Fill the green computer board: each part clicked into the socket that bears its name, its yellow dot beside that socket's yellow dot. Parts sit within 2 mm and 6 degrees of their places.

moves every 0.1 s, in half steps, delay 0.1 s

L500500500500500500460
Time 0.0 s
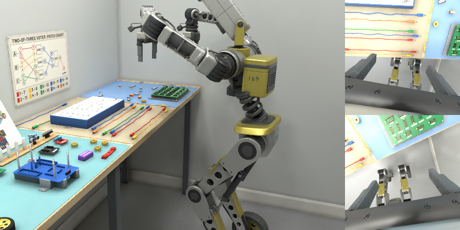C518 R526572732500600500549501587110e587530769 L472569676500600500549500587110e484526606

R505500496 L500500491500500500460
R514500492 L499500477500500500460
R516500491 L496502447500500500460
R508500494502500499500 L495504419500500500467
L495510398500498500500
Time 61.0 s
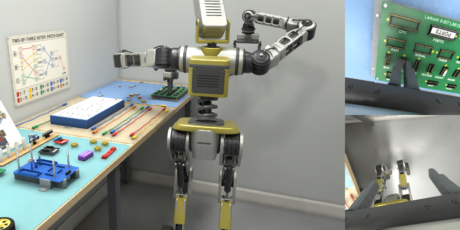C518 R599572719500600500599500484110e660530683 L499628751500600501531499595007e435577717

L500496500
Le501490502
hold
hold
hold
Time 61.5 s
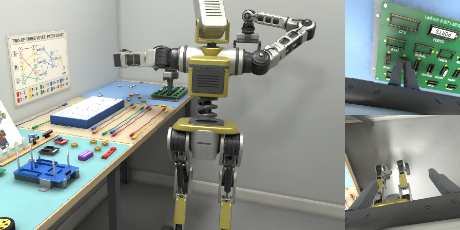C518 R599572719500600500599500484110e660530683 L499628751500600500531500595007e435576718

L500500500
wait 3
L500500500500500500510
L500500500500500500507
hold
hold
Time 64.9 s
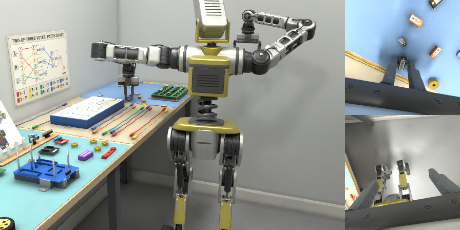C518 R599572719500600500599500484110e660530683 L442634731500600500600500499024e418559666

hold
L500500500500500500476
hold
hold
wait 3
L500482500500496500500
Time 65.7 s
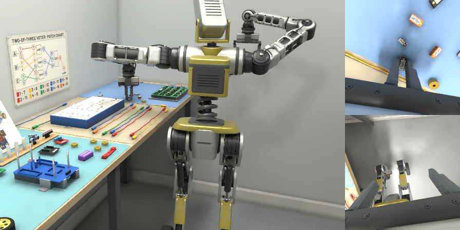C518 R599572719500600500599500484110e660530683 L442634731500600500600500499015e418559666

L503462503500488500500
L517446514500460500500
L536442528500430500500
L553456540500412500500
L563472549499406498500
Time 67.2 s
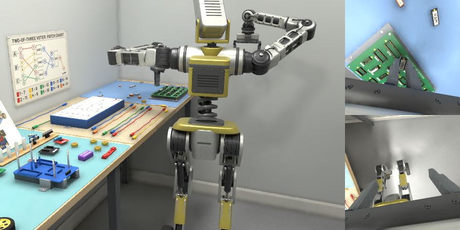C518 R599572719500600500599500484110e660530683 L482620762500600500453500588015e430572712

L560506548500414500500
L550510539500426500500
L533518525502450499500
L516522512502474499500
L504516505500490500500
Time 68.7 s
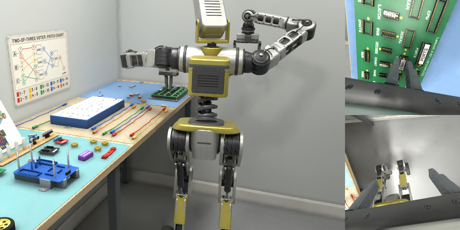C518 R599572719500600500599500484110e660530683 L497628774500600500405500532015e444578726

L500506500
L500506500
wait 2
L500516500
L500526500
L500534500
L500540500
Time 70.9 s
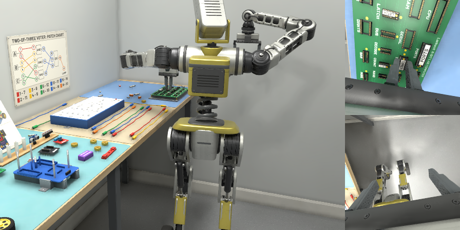C518 R599572719500600500599500484110e660530683 L497628774500600501405500532015e443578725

L500500500500500500507
hold
hold
L499492498
L499474498498498501500
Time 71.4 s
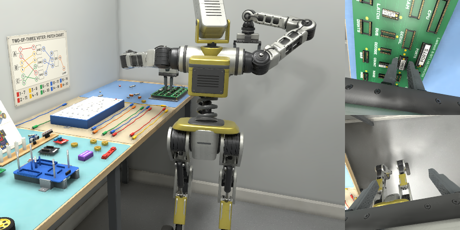C518 R599572719500600500599500484110e660530683 L497628774500600501405500532022e443578725

L486462493498490501505
L455462476500470500500
L420472456500452500500
L396484443500438500500
L386496439500430500500
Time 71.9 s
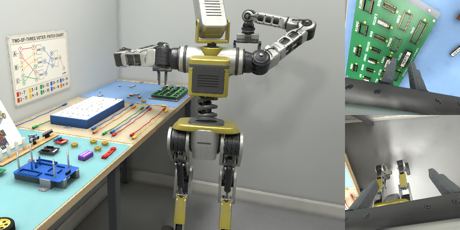C518 R599572719500600500599500484110e660530683 L488620769500600500401500512027e436574719

L382500436499428498500
L382502436499428498500
L382502436498428501500
L388510438498430501500
L397528445500434500500
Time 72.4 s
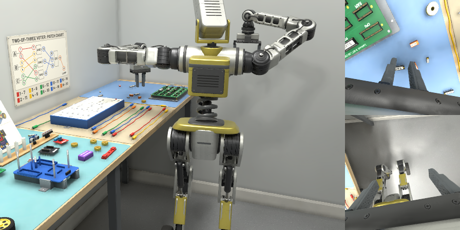C518 R599572719500600500599500484110e660530683 L456620752500600500414500448027e420566690

L421540458500446500500
L455542478498466501500
L485534491498484501500
L497518497501494502500
hold
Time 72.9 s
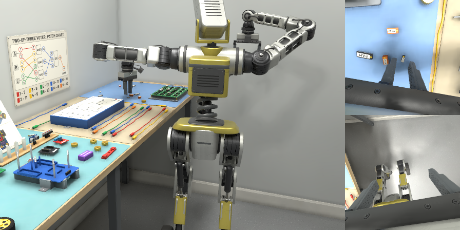C518 R599572719500600500599500484110e660530683 L439629743500600500443500418027e418560675

hold
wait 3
L501500502
hold
L501500502
hold
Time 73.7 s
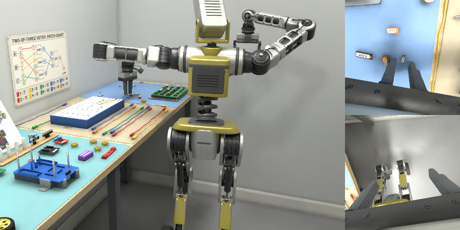C518 R599572719500600500599500484110e660530683 L439629743500600501443500418027e418560675

hold
L501510497500500500492
L502520495500500500489
L501522497
L499516498
L500510500
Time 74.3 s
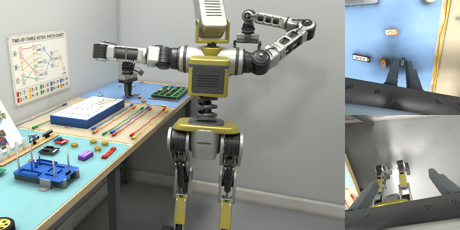C518 R599572719500600500599500484110e660530683 L440632743500600501443500418016e418560676

L500506500
hold
hold
L500500500500502500484
hold
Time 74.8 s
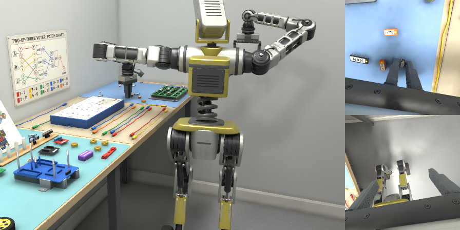C518 R599572719500600500599500484110e660530683 L439634742500600501443500418016e418561676

hold
hold
hold
hold
L500482500500502500500
L505462502500510500500e498508496
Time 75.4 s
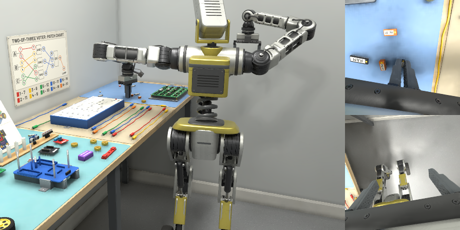C518 R599572719500600500599500484110e660530683 L439634742500600500442500418007e418561676

L523444514500540500500
L547440528500570500500
L567454538498588501500
L580472544498596501500
L586488547500598500500
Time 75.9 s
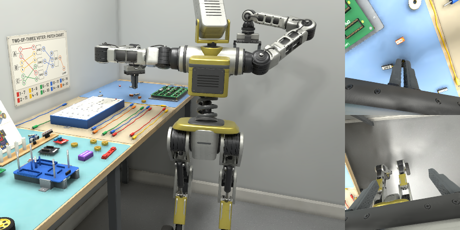C518 R599572719500600500599500484110e660530683 L451621749500600500408500460007e418564682

L587496549500596500500
L585500550500596500500
L587500549500596500500
L587500549500596500500
L587500549500598500500
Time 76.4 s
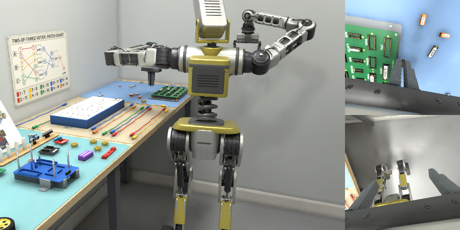C518 R599572719500600500599500484110e660530683 L474620762499600500412499547007e426571705

L587500549500598500500
L586500547500598500500
L586500547502596499500e566502567
L586502547501594497500
L578504544500588500500
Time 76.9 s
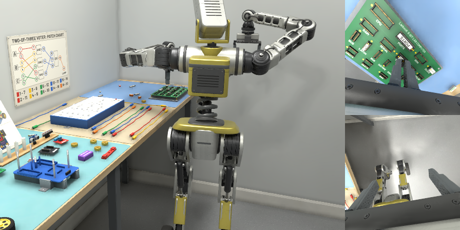C518 R599572719500600500599500484110e660530683 L497620775500600500482500598007e443575725

L567510538500576500500
L544518525502552499500
L521522513502528499500
L506516504
L503506501500502500500
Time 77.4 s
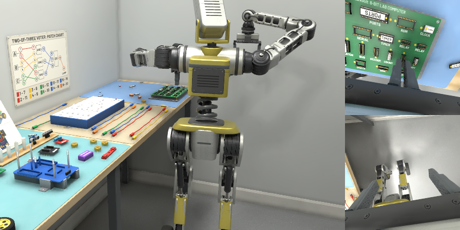C518 R599572719500600500599500484110e660530683 L510623782500600500531500595007e456576735

L500500500
hold
hold
hold
L500508500
L498516501
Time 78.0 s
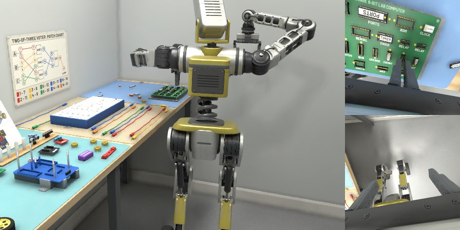C518 R599572719500600500599500484110e660530683 L510624782500600500531500595007e456577735

L497518499
L500514500
L500510500
L500508500
L500506500
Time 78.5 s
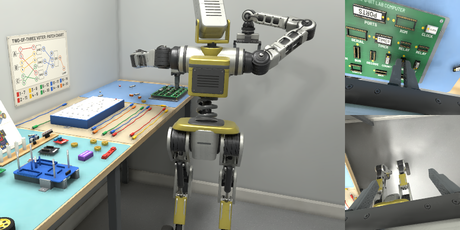C518 R599572719500600500599500484110e660530683 L510628782500600500531500595007e456578734

L500506500
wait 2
L500516500
L500526500
L500534500
L500540500
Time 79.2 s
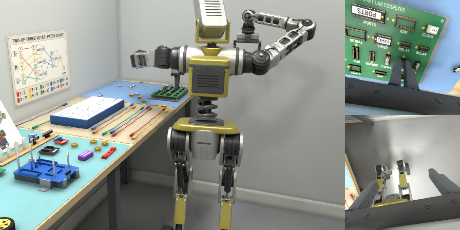C518 R599571718500600500599500484110e660530683 L510628782500600501531499595007e456579734

L500542500
L500540500
L499526498
L499510498
L500502500
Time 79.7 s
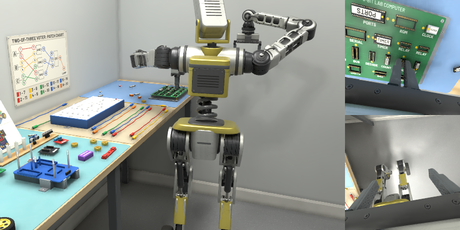C518 R599572718500600500599500484110e660530683 L510628782500600501531499595007e456579734

L500496500
hold
hold
L500496500500500500510
L500496500500500500507
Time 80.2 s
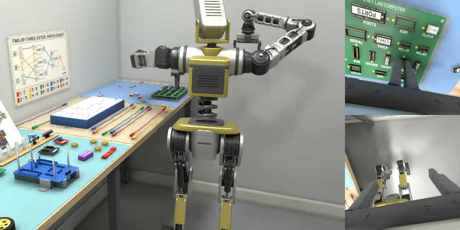C518 R599572719500600500599500484110e660530683 L510628782500600500531500595007e456579734

hold
hold
L500498500
L499484498
L494468496500496500521
L465462489500478500500
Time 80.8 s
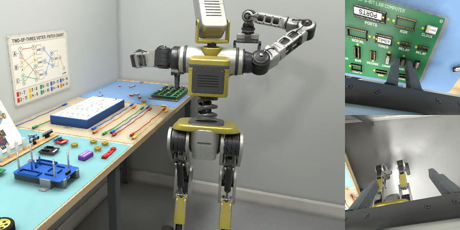C518 R599572719500600500599500484110e660530683 L510626782500600500531500595014e456578734

L429466478500458500500
L397480469500442500500
L381494462500432500500
L376500460500426500500
L376500460499426498500
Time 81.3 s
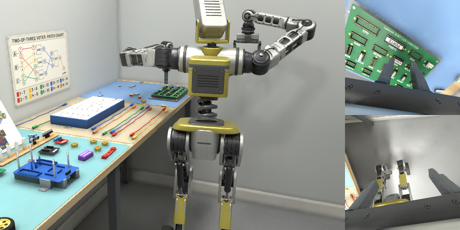C518 R599572719500600500599500484110e660530683 L490620776500600501491499600035e441575724

L376504460497428499500
L378508461498428501500
L391524465500432500500
L409538472500440500500
L444542483500460500500
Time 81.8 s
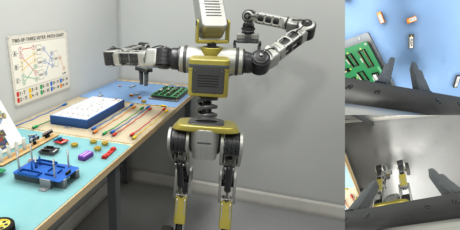C518 R599572719500600500599500484110e660530683 L457622766500600501431500572035e424571701

L477536493500480500500
L495522498
L500508500499498503500
hold
L503500501500500500500
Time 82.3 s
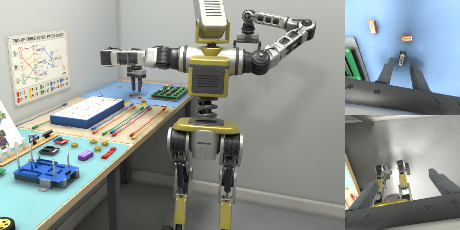C518 R599572719500600500599500484110e660530683 L450629763500600500418500557035e422570696

L501500502500500500492
L500510500
L501518497500502500491
L501522497
L501518497
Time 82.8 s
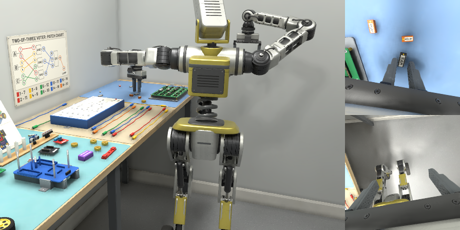C518 R599572719500600500599500484110e660530683 L450631763500600500418500557024e422571697

L500512500
L500506500
hold
hold
L500500500500500500476
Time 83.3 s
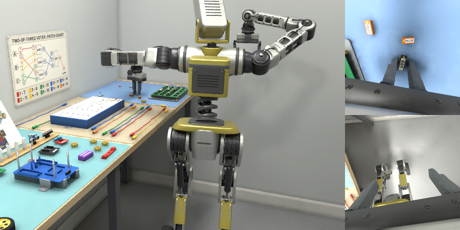C518 R599572719500600500599500484110e660530683 L450634763500600500418500557024e422571697

hold
hold
hold
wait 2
L500484500
L504466498500498500500
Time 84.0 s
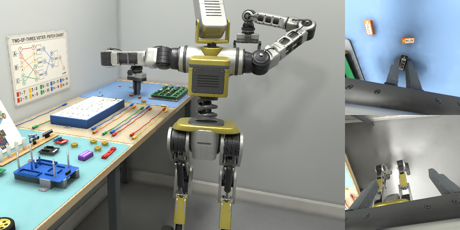C518 R599572719500600500599500484110e660530683 L450634763500600500418500557015e422571697

L520448491500492500500
L543438483500488500500
L574450474500482500500
L599468466500480500500
L611486460500478500500e515506535
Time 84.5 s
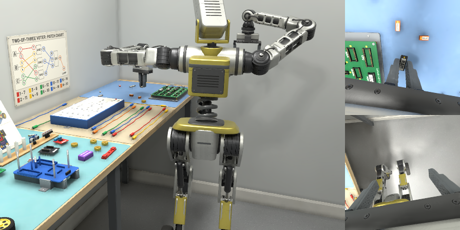C518 R599572719500600500599500484110e660530683 L462621758500600501412499548015e423570697

L609496461499478498500e521506543
L598504464499480498500
L579512472499484498500
L549518483499490498500
L523522492
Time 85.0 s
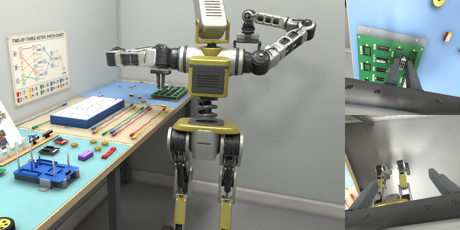C518 R599572719500600500599500484110e660530683 L487621749500600501406500533015e428572707

L505514498500498500500
L502506499
hold
hold
L498508501
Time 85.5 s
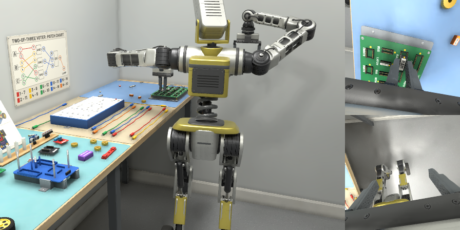C518 R599572719500600500599500484110e660530683 L489624749500600500405500532015e429574709

L498516501
L498518501
L501514502
L501510502
L500508500
